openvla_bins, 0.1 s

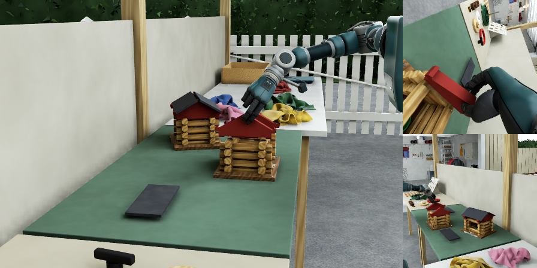R 149 -52 1630, -55 77 32, -22 23 -95, 16, tips 15 29 124, 25 61 126, 6 61 125, -10 43 56, -22 41 51. Base. Camera 524, -1 -97 -23

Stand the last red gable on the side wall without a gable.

129 129 128 131 129 128 5 128 128 128 128 128 128 128 128 128 128 128 128 128 128 128 128 128 128
